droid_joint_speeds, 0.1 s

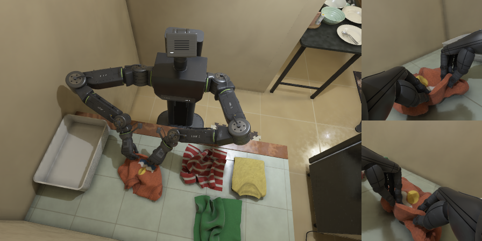R joints 112 72 -123 138 35 -45 97, 463 -171 908, 19 38 -90, 98 0 21, 1, tips 13 29 106, 19 43 106, 1 44 106, -11 39 103, -23 40 92. L joints 103 21 -111 118 32 -47 120, 469 -104 908, 5 -50 -86, -94 27 -21, 0, tips 13 -34 105, 19 -44 106, 3 -43 106, -11 -38 103, -24 -40 91. Torso joints 619. Base. Camera 747 70 1909, -46 -4 -89, -12 99 2

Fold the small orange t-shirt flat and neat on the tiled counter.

[-0.14, 0.09, -0.02, 0.18, -0.28, -0.10, 0.08, 1.00, 0.000, 0.000, 0.000, 0.000, 0.000, 0.000, 0.000, 0.000, 0.000, 0.000, 0.000, 0.000, 0.000, 0.000, 0.000, -0.12, 0.01, 0.01, 0.15, -0.15, -0.11, 0.01, 0.99, 0.000, 0.000, 0.000, 0.000, 0.000, 0.000, 0.000, 0.000, 0.000, 0.000, 0.000, 0.000, 0.000, 0.000, 0.000, 0.002, 0.000, 0.000, 0.00]
